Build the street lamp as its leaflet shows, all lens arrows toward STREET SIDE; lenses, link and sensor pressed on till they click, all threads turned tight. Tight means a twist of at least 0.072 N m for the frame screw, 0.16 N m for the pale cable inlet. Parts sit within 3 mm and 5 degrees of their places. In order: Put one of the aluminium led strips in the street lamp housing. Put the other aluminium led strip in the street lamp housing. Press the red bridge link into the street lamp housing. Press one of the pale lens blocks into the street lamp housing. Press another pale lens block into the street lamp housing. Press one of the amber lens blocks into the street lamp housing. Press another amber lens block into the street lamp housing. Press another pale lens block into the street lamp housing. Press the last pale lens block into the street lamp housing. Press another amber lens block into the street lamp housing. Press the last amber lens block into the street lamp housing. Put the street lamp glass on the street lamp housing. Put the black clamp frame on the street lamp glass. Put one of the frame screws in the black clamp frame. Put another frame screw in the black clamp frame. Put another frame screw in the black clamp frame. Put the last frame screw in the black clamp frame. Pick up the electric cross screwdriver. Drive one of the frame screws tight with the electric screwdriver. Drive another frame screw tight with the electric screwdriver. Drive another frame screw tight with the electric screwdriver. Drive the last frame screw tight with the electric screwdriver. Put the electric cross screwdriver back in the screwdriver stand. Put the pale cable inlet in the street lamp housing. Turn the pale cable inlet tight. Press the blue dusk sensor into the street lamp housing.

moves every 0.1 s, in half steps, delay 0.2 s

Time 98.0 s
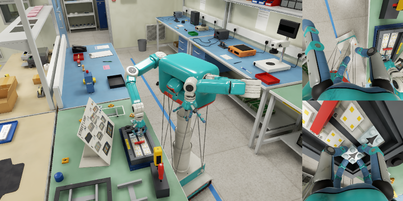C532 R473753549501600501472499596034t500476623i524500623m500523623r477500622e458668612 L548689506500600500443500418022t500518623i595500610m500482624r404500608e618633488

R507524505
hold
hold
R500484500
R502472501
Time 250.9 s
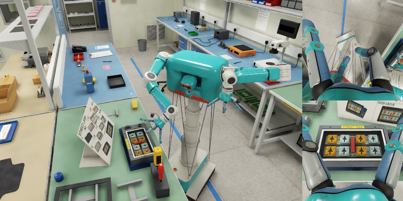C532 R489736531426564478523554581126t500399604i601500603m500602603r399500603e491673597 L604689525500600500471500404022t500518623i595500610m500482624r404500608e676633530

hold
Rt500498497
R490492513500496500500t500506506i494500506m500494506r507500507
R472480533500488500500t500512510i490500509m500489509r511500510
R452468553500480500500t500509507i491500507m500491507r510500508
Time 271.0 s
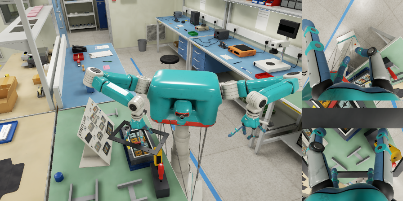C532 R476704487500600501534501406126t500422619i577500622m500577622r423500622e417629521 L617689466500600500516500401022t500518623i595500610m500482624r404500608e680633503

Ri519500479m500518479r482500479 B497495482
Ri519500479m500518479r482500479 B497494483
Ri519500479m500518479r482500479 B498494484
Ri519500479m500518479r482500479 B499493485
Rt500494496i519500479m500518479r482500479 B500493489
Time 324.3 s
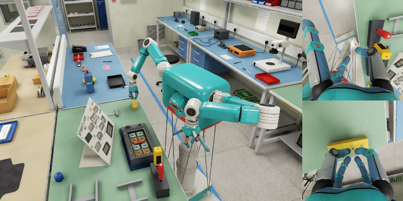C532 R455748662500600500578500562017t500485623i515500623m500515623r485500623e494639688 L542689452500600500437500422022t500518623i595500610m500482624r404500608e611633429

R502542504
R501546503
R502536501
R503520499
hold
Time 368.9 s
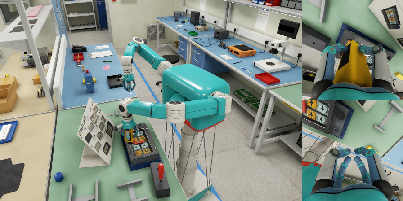C532 R455690597500600500504500600017t500485623i516500623m500515623r485500623e468632668 L461711496500600500400500503035t500526622i524500622m500477622r476500622e524647461

L502494501i459496468m498540470r541496469
Li459496468m498540470r541496469
Li459496468m498540470r541496469
Li459496468m498540470r541496469
Li459496469m498540470r541496470
L502492501i459496469m498540470r541496470
L502488501i459496469m498540470r541496470
L500478507500502500500i459496469m498540470r541496470
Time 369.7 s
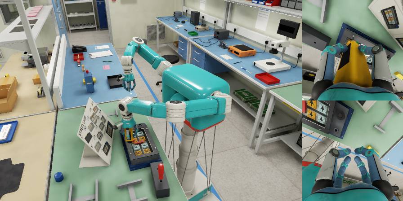C532 R455690597500600500504500600017t500485623i516500623m500515623r485500623e468632668 L461710496500600500400500503035t500526622i524500622m500477622r476500622e524646461

L497466520500506500500i459496468m498540470r541496469
L491462539500514500500i459496468m498540470r541496469
L487466555500520500500i459496469m498540470r541496470
L485472559500520500500i459496469m498540470r541496470
L489478549500518500500i459496469m498540470r541496470
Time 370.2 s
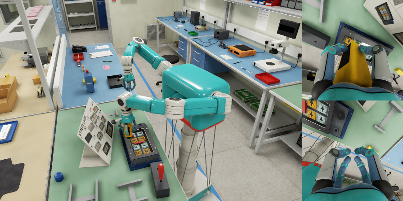C532 R456690597500600500504500600017t500485623i516500623m500515623r485500623e468632668 L460704502500600500400500510035t500526622i524500622m500477622r476500622e523644464

L495484532500512500500i459496468m498540470r541496469
L499490513i459496468m498540470r541496469
L501494503i459496468m498540470r541496469
Li459496469m497540470r541496470
Li459496469m497540470r541496470
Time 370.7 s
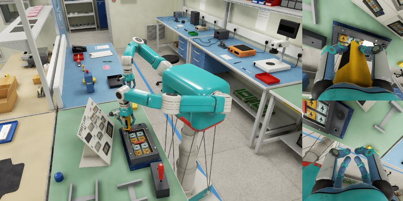C532 R456690597500600500504500600017t500485623i516500623m500515623r485500623e468632668 L458701511501600500402501521035t500526622i524500622m500477622r476500622e519643473

Li459496468m497540470r541496469 B500500495
Li459496468m497540470r541496469 B500500482
Li459496468m497540470r541496469 B500500464
R504496505 L503494506i459496468m497540469r541496469 B500499448
R503498506 Li459496468m497540469r541496469 B500497441
R501498503 Li459496468m497540469r541496469 B500495439
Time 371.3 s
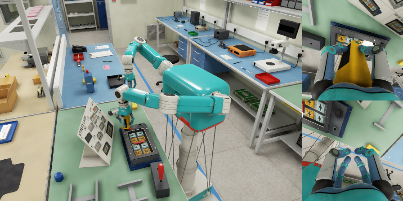C532 R458690601500600500508500600017t500485623i516500623m500515623r485500623e473632672 L455701515501600500403501525035t500526622i524500622m500477622r476500622e515643475

Li459496468m497540469r541496469 B500494445
Li459496468m497540469r541496469 B501492458
Li459496468m497540469r541496469 B500490476
Li459496468m497540469r541496469
R501498496 L501496496i459496468m497540469r541496469
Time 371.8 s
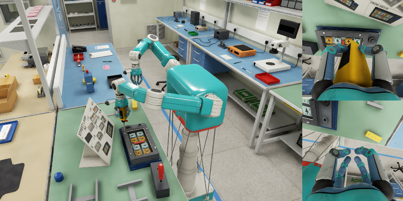C532 R467690619500600500527500596017t500485623i516500623m500515623r485500623e498632686 L449701535501600500410501543035t500526622i524500622m500477622r476500622e499643484

Li459496468m497540469r541496469
Li460496468m497540469r541496469
Li460496468m497540469r541496469
Li460496468m497540469r541496469
R502496501 Li460496468m497540469r541496469
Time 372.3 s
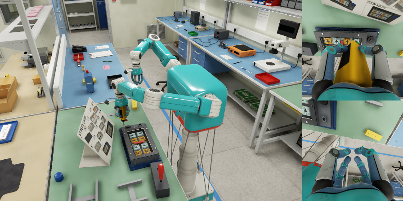C532 R469690621500600500529500596017t500485623i516500623m500515623r485500623e499632687 L448701537501600500411501545035t500526622i524500622m500477622r476500622e498643485

Li460496468m497540469r541496469
Li460496468m497540469r541496469
Li460496468m497540469r541496469
L501500511500504500500i460496468m497540469r541496469 B500500500
L498508527500508500500i460496468m497540469r541496469
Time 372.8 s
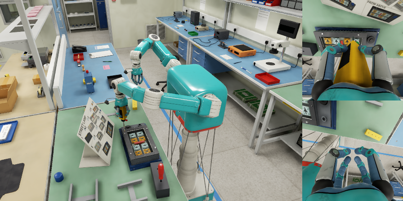C532 R469690621500600500529500596017t500485623i516500623m500515623r485500623e499632687 L448701537501600500411501545035t500526622i524500622m500477622r476500622e498643485

L498516537499512502500i460496468m497541469r541496469
L495518530501510502500i460496468m497541469r541496469
L497514518502506501500i460496468m497541469r541496469
L500504508i460496469m497540470r541496470
Li460496468m497540470r541496469
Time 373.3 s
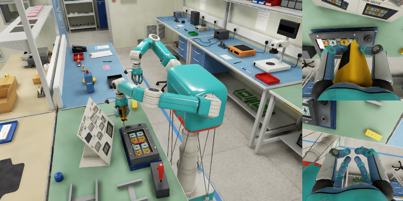C532 R469690621500600500529500596017t500485623i516500623m500515623r485500623e499632687 L447705543500600500414500551035t500526622i524500622m500477622r476500622e497646490

Li460496468m497540469r541496469
Li460496468m497540469r541496469
L502496499i460496469m497540470r541496470
Li460496469m497540470r541496470
L502504499499500502500i460496468m497540469r541496469
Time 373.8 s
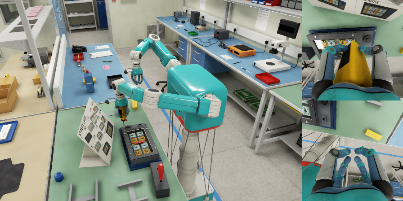C532 R469690621500600500529500596017t500485623i516500623m500515623r485500623e499632687 L447706544500600500415500552035t500526622i524500622m500477622r476500622e497647492

L501512498i460496468m497540469r542496469
L501516498i460496468m497540469r541496469
L502514501t500473485i460496469m497540470r541495470
L502506501i460496469m497540470r541495470
Li460496468m497540469r541495469
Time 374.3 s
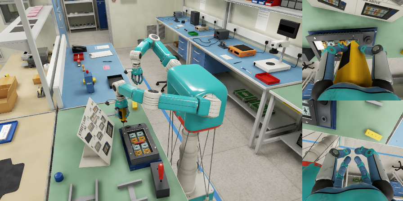C532 R469690621500600500529500596017t500485623i516500623m500515623r485500623e499632687 L447709544499600500415499552035t500526622i524500622m500477622r476500622e496648491

Li460496468m497541469r542495469
Li460495468m497541469r541495469
Li460495469m497540470r541495470
Li460495469m497540470r541495470
Li460495469m497540470r541495470
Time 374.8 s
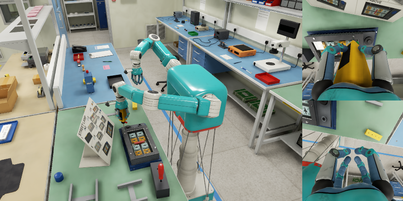C532 R469690621500600500529500596017t500485623i516500623m500515623r485500623e499632687 L447710544500600500415500552035t500526622i524500622m500478622r476500622e496649491

L502494499i460495468m497540469r542495469
Li460495468m497540469r542495469
L502494501i460495469m497540470r541495470
Li460495469m497540470r541495470
Li460495469m497540470r541495470
L504498501i460495469m497540470r542495469
L504504501i460495469m497540470r542495469
L502508501498500499500i460495469m497540470r541495470
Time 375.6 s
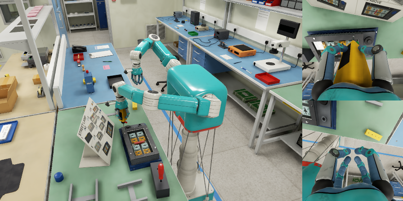C532 R469690621500600500529500596017t500485623i516500623m500515623r485500623e499632687 L447710544500600500415500552035t500526622i524500622m500477622r476500622e496649491

L502510501i460495469m497540470r541495470
L502510499i460495469m497540470r541495470
L502512499i460495469m497540470r541495470
L501514498i460495469m497540471r541495471
Li460495469m497540471r541495471
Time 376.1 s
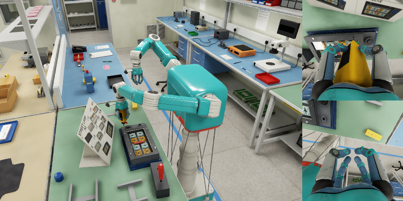C532 R469690621500600500529500596017t500485623i516500623m500515623r485500623e499632687 L447711544499600500415500552035t500526622i524500622m500477622r476500622e496650491

Li460495469m497540471r541495471
Li460495469m497540471r541495470
Li460495469m497540471r541495470
Li460495469m497540471r541495471
L502514499i460495469m497540471r541495471
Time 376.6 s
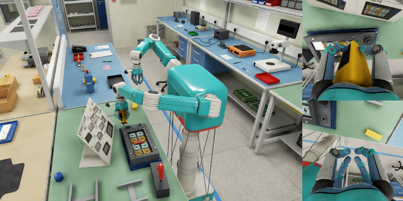C532 R469690621500600500529500596017t500485623i516500623m500515623r485500623e499632687 L447711544499600500415499552035t500526622i524500622m500477622r476500622e496650491

Li460495469m497540471r541495471
Li460495469m497540471r541495470
Li460495469m497540471r541495470
Li460495469m497540471r541495471
L501514498i460495469m497540471r541495471
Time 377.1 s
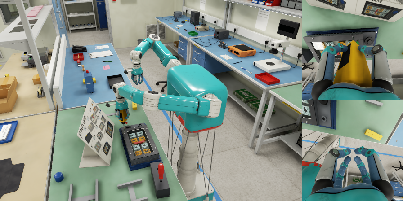C532 R469690621500600500529500596017t500485623i516500623m500515623r485500623e499632687 L447712544499600500415499552035t500526622i524500622m500477622r476500622e496650491

Li460495469m497540471r541495471
Li460495469m497540471r541495470
L503514497i460495469m497540471r541495470
Li460495469m497540471r541495471
Li460495469m497540471r541495471
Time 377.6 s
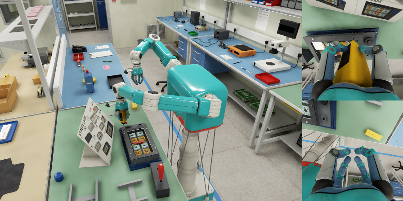C532 R469690621500600500529500596017t500485623i516500623m500515623r485500623e499632687 L447712544499600500415499552035t500526622i524500622m500477622r476500622e496650491

Li460495469m497540471r541495471
L502514499i460495469m496540471r541495471
Li460495469m496540471r541495471
Li460495469m496540471r541495471
L501514498i460495469m496540471r541495470
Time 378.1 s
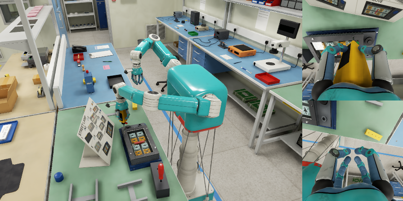C532 R469690621500600500529500596017t500485623i516500623m500515623r485500623e499632687 L447712544499600500415499552035t500526622i524500622m500477622r476500622e496650491

Li460495469m496540471r541495470
L502514499i460495469m496540471r541495471
Li460495469m496540471r541495471
Li460495469m496540471r541495471
L501514498i460495469m496540471r541495471
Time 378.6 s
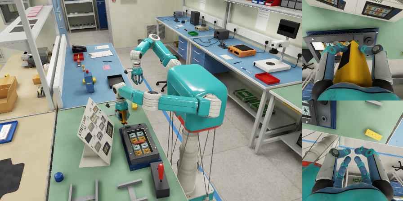C532 R469690621500600500529500596017t500485623i516500623m500515623r485500623e499632687 L447712544499600500415499552035t500526622i524500622m500477622r476500622e496650491

Li460495469m496540471r541495471
Li460495469m496539471r541495471
Li460495469m496540471r541495471
Li460495469m496540471r541495471
Li460495469m496539471r541494471
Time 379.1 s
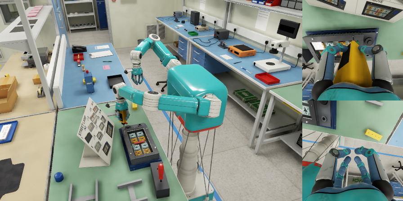C532 R469690621500600500529500596017t500485623i516500623m500515623r485500623e499632687 L447713544499600500414499551035t500526622i524500622m500477622r476500622e496651491

Li460495469m496539471r540494471
L504516499i460495469m496539472r540494472
Li460495469m496539473r540494472
L505514497i460495469m496539473r540494472
Li460495469m496539472r540494472
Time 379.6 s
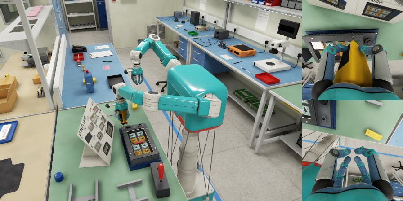C532 R469690621500600500529500596017t500485623i516500623m500515623r485500623e499632687 L447713544499600500413499550035t500526622i524500622m500478622r476500622e496651491

Li460495469m496539472r540494472
Li460495469m496539472r540494472
Li460495469m496539472r540494472
Li460495469m496539472r540494472
L502516499i460495469m496539472r540494472
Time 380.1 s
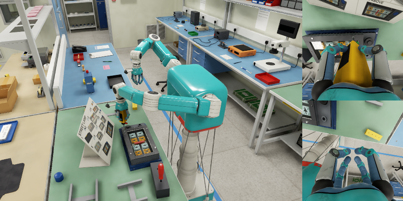C532 R469690621500600500529500596017t500485623i516500623m500515623r485500623e499632687 L447713544499600500413499550035t500526622i524500622m500478622r476500622e496651491

Li460495469m496539473r540494472
Li460495469m496538473r540494472
Li460495469m496539473r540494472
Li460495469m496539473r540494472
Li460495469m496539473r540494472
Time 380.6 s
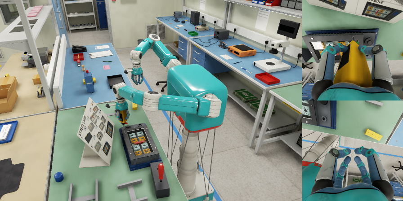C532 R469689621500600500529500596017t500485623i516500623m500515623r485500623e499632687 L447713544499600500414499550035t500526622i524500622m500477622r476500622e496651491

L502514499498504499500i460494469m496539473r540494472
L502512499498500499500i460494469m496539473r540494472
L502510499498496499500i460494469m496539472r540494471
L502508499498496499500i460494469m496539472r541494471
L502504499500498500500i460494469m496539472r541494471
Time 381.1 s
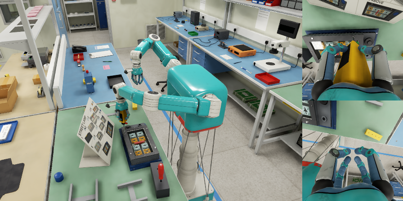C532 R469690621500600500529500596017t500485623i516500623m500515623r485500623e499632687 L447713544499600500413499549035t500526622i524500622m500478622r476500622e496651491

L502498499i460494469m496539472r540494471
L502494499i460494469m496539472r541494471
L502490499498500499500i460494469m496540471r541494471
L502486499i460494469m496540471r541494471
L502482501i460494469m496541469r541494470
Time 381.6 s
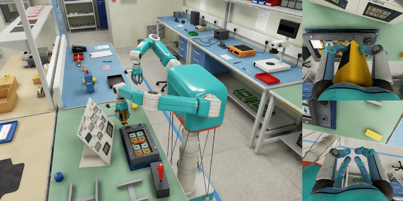C532 R469690621500600500529500596017t500485623i516500623m500515623r485500623e499632687 L447712544499600500412499547035t500526622i524500622m500478622r476500622e496650491

L502482501t499474485i460494469m496541469r541494470
L502490501i460494469m496540470r542494469
Li460494469m496540471r542494469
Li460494469m496540470r542494469
L502496501i460494469m496540470r541494470
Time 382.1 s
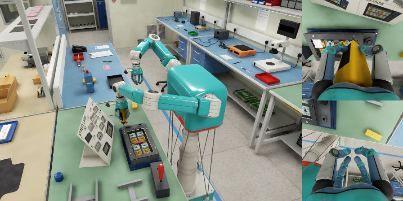C532 R469690621500600500529500596017t500485623i516500623m500515623r485500623e499632687 L447710544500600499412500547035t500526622i524500622m500478622r476500622e496649491

L502494501i460494469m496540470r541494470
L502488501i460494469m496540470r542494470
L512480503500502500500i460494469m496540470r542494469
L527472508500504500500i460494469m496540470r542494469
L552472515500508500500t499474486i460494469m496540470r541494470
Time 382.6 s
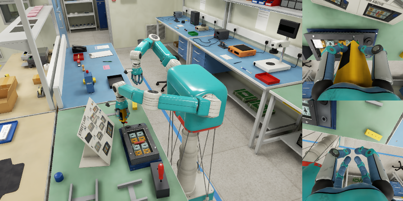C532 R469690621500600500529500596017t500485623i516500623m500515623r485500623e499632687 L447710544500600499412500547035t500526622i524500622m500478622r476500622e496649491

L577480522502514501500t499474486i460494469m496540470r541494470
L594488529502518499500t499474486i460494469m496540470r542494470
L599490531501520498500i461494469m496540470r542494469
L599490531500520500500t499474486i461494469m496540470r542494469
L594490529500518500500t499474486i461494469m496540470r541494470
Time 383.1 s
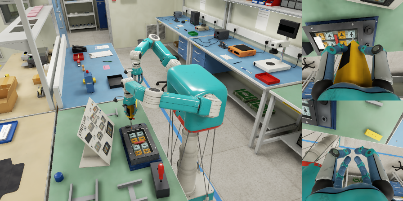C532 R469690621500600500529500596017t500485623i516500623m500515623r485500623e499632687 L462705548499600500417499555035t500526622i524500622m500478622r476500622e498643486

L577494522501514498500t499474486i461494469m496540470r541494470
L556502516501510498500t499474486i461494469m496540470r542494469
L533504510501506498500t499474486i461494469m496540470r542494469
L515500506t499474486i461494469m496540470r542494469
Li461494469m496540469r542494469
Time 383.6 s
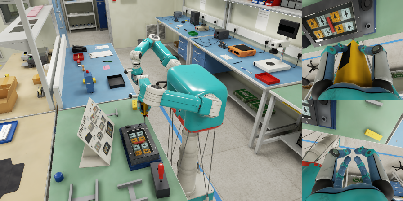C532 R469690621500600500529500596017t500485623i516500623m500515623r485500623e499632687 L484705555500600500426500567035t500526622i524500622m500478622r476500622e499638485

Li461494469m496540469r541494469
L501496498t499474486i461494469m496540470r541494469
L501502498t499474486i461494469m496540470r542494469
L499510498499500502500t499474486i461494469m496540470r542494469
L498516499t499474486i461494469m496540470r542494469
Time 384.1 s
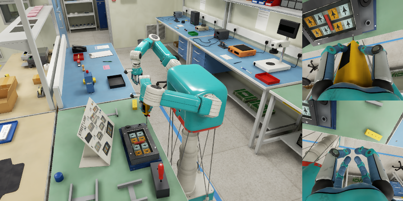C532 R469690621500600500529500596017t500485623i516500623m500515623r485500623e499632687 L485706556500600500427500568035t500526622i524500622m500478622r476500622e499639486

L500516500t499474486i461494470m496540470r541494470
L500510500t499474486i461494470m496540470r541494470
Lt499474486i461494469m496540470r542494469
Lt499474486i461494469m496540470r542494469
Lt499474486i461494469m496540470r542494469
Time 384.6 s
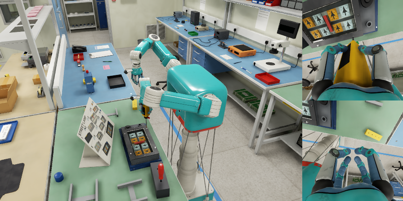C532 R469690621500600500529500596017t500485623i516500623m500515623r485500623e499632687 L485710555500600500427500568035t500526622i524500622m500478622r476500622e498641486

Lt499474486i461494470m496540470r541494470
L502500501t499474486i461494470m496540470r541494470
L502504501t499474486i461494469m496540470r542494469
L502508501t499474486i461494469m496540470r542494469
L502510501t499474486i461494469m495540470r542494469
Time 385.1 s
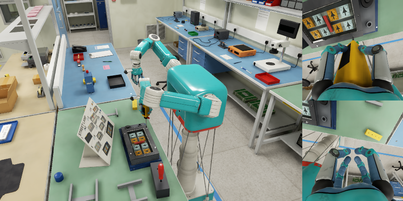C532 R469690621500600500529500596017t500485623i516500623m500515623r485500623e499632687 L484710555500600500427500568035t500526622i524500622m500478622r476500622e498641486

L502512499t499474486i461494470m495540471r541494470
L502512499t499474486i461494470m495539472r541494471
Lt499474486i461494470m495539472r541494471
Lt499474486i461494470m495540471r541494471
Lt499474486i461494470m495540471r540494471
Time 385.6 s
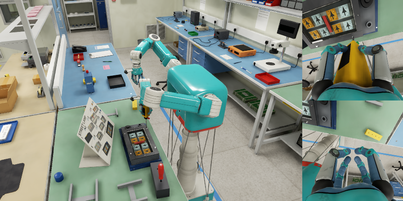C532 R469690621500600500529500596017t500485623i516500623m500515623r485500623e499632687 L485711555499600501427499568035t500526622i524500622m500478622r476500622e498642486

L501512498t499474486i461494470m495539472r540494472
Lt499474486i461494470m495538474r540494471
Lt499474486i461494470m495538474r541494470
Lt499474486i461494470m495539472r541494470
Lt499474486i461494470m495539472r540493473
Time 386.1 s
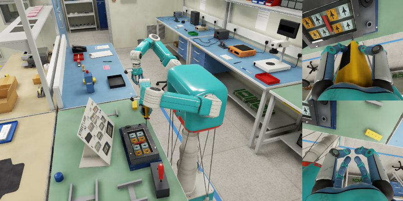C532 R469690621500600500529500596017t500485623i516500623m500515623r485500623e499632687 L484711555500600501426499568035t500526622i524500622m500478622r476500622e498642486

Lt499474486i461494470m495538473r539493473
L501512498t499474486i461494470m495538474r540493472
Lt499474486i461494470m495539473r541494471
Lt499474486i461494470m495539473r540494472
Lt499474486i461494470m495538474r540493473
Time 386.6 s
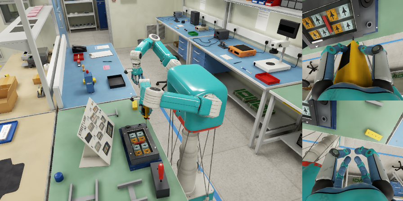C532 R469690621500600500529500596017t500485623i516500623m500515623r485500623e499632687 L484712555499600501427499568035t500526622i524500622m500478622r476500622e498642486

Lt499474486i461494470m495538474r540493472
L502512501t499474486i461494470m495539473r541494471
Lt499474486i461494470m495539472r540493471
Lt499474486i461494470m495539473r540493473
Lt499474486i461494470m495538474r540493472
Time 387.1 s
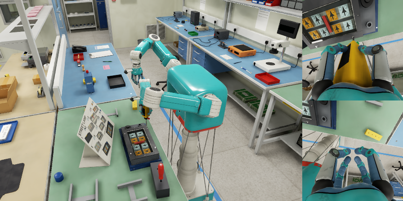C532 R469690621500600500529500596017t500485623i516500623m500515623r485500623e499632687 L484712555499600501427499568035t500526622i524500622m500478622r476500622e498642486

Lt499474486i461494470m495538473r541493471
L502512499t499474486i461494470m495539472r541493471
Lt499474486i461494470m495539472r540493472
Lt499474486i461494470m495538474r540493473
Lt499474486i461494471m495538475r540493472
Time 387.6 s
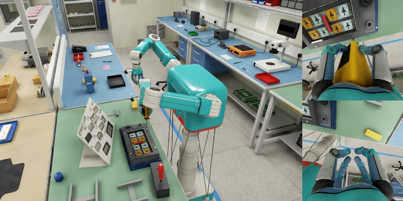C532 R469690621500600500529500596017t500485623i516500623m500515623r485500623e499632687 L485712555500600501427499568035t500526622i524500622m500478622r476500622e498642486

Lt499474486i461494471m495539473r541493471
L502512499t499474486i461494471m495539472r541493471
Lt499474486i461494471m495540471r541493471
Lt499474486i461493471m495540472r540493472
Lt499474486i461493471m495539472r540493472
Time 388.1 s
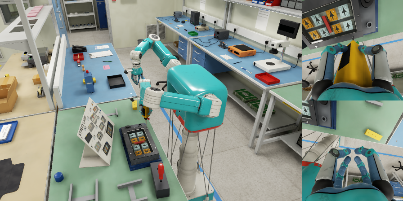C532 R469690621500600500529500596017t500485623i516500623m500515623r485500623e499632687 L484712555499600501427499568035t500526622i524500622m500478622r476500622e498642486

Lt499474486i461493471m495539473r540493472
Lt499474486i461493471m495539473r540493472
Lt499474486i461493471m495539472r541493471
Lt499474486i461493471m495539472r541493471
Lt499474486i461493471m495539472r540493472
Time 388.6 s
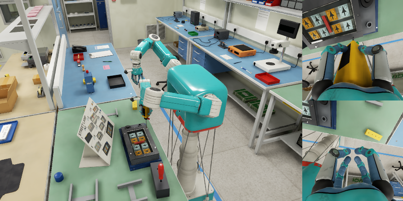C532 R469690621500600500529500596017t500485623i516500623m500515623r485500623e499632687 L485712555499600501427499568035t500526622i524500622m500478622r476500622e498642486

Lt499474486i461493471m495539472r540493472
L502510499t499474486i461493471m495539472r540493472
Lt499474486i461493471m495539472r541493471
L502512499t499474486i461493471m495539472r541493471
Lt499474486i461493471m495539472r540493472
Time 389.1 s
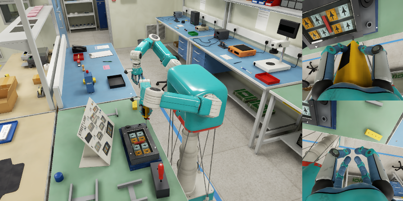C532 R469690621500600500529500596017t500485623i516500623m500515623r485500623e499632687 L484712555499600501427499568035t500526622i524500622m500478622r476500622e498642486

Lt499474486i461493471m495539472r540493472
Lt499474486i462493471m495539472r540493472
Lt499474486i462493471m495539472r541493471
Lt499474486i462493471m495539472r541493471
Lt499474486i462493471m495539472r541493471
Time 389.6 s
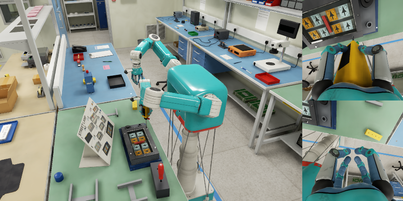C532 R469690621500600500529500596017t500485623i516500623m500515623r485500623e499632687 L485712555499600501427499568035t500526622i524500622m500478622r476500622e498642486

Lt499474486i461493471m495539472r540493471
Lt499474486i462493471m495539472r540493471
Lt499474486i462493471m495539472r540493471
Lt499474486i462493471m495539472r541493471
Lt499474486i462493471m495539472r541493471
